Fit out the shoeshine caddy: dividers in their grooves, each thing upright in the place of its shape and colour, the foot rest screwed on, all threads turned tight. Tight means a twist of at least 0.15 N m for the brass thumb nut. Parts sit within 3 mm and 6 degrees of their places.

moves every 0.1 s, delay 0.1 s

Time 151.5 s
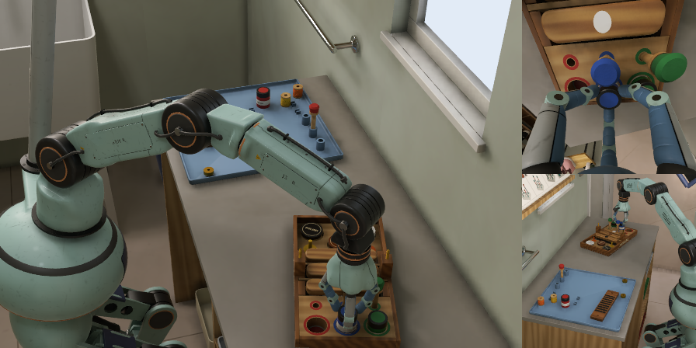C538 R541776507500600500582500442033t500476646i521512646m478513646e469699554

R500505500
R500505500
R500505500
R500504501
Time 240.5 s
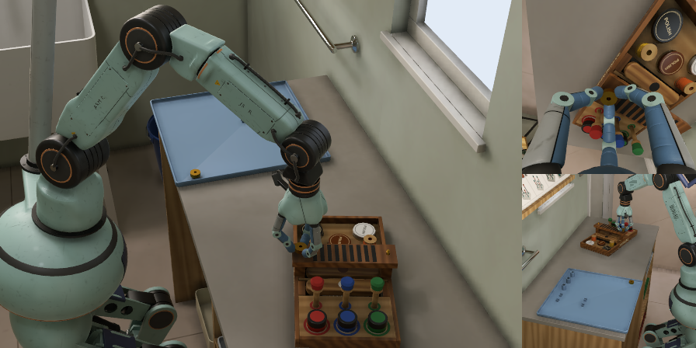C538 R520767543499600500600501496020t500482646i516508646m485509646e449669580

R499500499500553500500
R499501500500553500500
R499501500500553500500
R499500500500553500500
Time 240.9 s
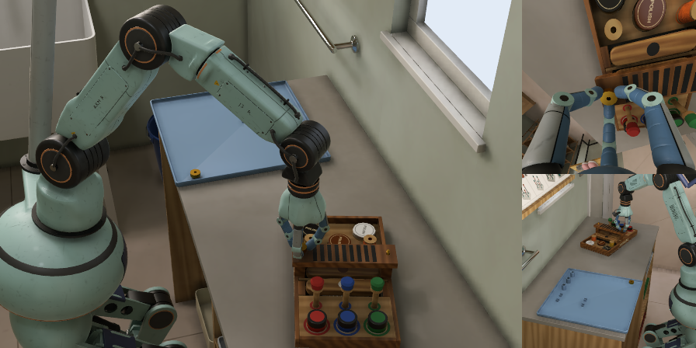C538 R520767543500600500567500425020t500482646i516508646m485509646e449669579

R499500500500553501500
R499500500500552501500i490495495m508491495
R499500501500553500500
R499500501499553500500
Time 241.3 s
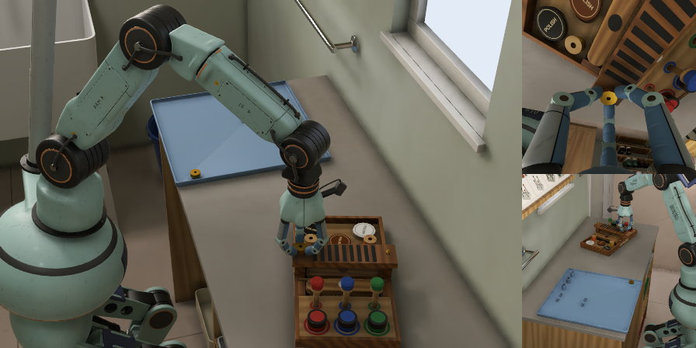C538 R520767543500600500493500400020t500481646i516508646m485509646e449669579

R499500501500553501500
R499500501500553500500
R499501501500553500500
R500500501500553500500
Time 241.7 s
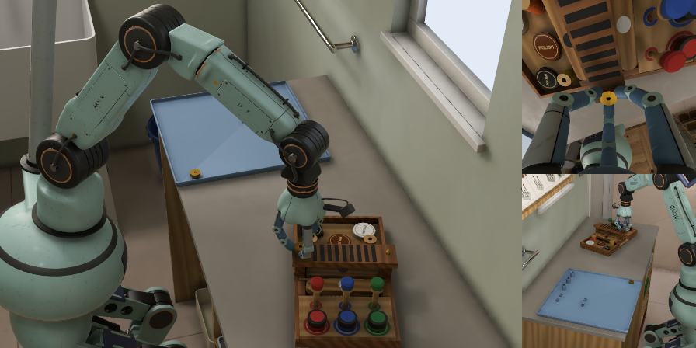C538 R520767543500600500423500436020t500481646i516508646m485508646e449669580

R500500501500554501500
R500500501500554501500
R500500501500550500500
R500500501500532500500
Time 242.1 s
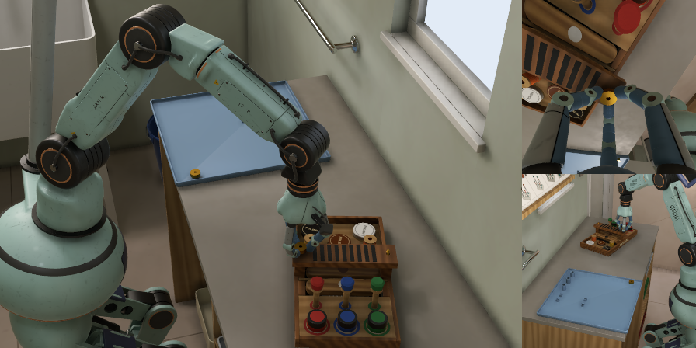C538 R520767543500600500401500511020t500481646i516508646m485508646e449669580

R500500500500512500500
hold
hold
R500500501500499500500t500505498i495498498m504495497
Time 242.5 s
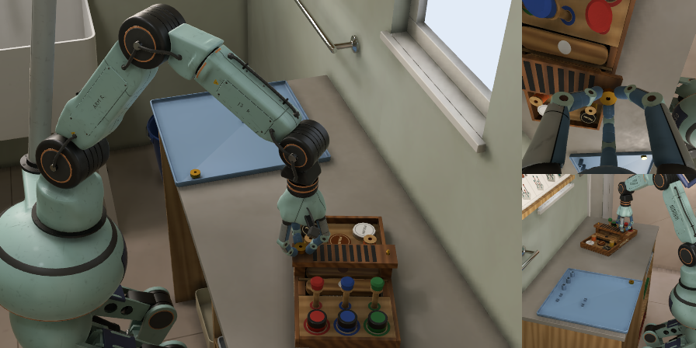C538 R520767543500600500405500530020t500481646i516508646m485508646e449669580

R500500501500495500500t500501500i499500500m501500500
R500501500500484500500t500498500i502501500m498501500
R500501500500471500500t500497500i503501500m497502500
R501501500500459500500
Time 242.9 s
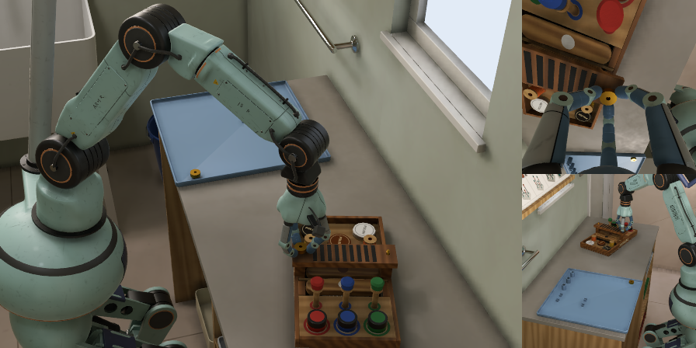C538 R520767543500600500401500514023t500479647i517510646m484509646e449669580

R501500500500451500500
R500500500500448500500m498501500
R500500500500447500500i501501500
R500500500500448500500m499501500
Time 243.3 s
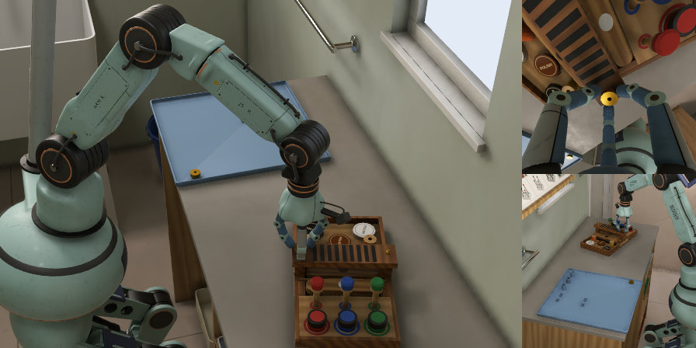C538 R520767543500600500418499443028t500478647i519510646m481510646e449669580

R500500500500447500500
R500500499500447500500i500501500
R500500499501448500500
R500500500501447500500
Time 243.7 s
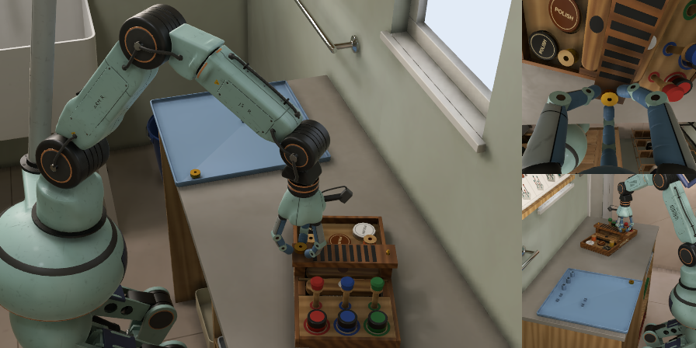C538 R520767543499600500483499401029t500478647i520511646m481511646e449669580

R501500500500447500500
R501500500500447500500
R500501500500447500500
R500501500500447500500
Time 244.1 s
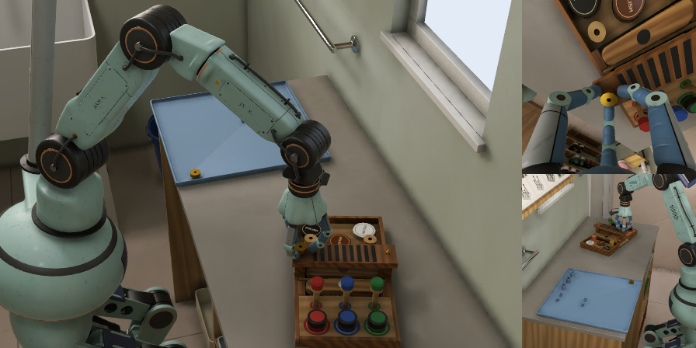C538 R520767543499600500559500419029t500478647i519511646m481511646e449669580

R500500500501447500500
R500500500501447500500
R500500499500448500500
R500500500500447500500
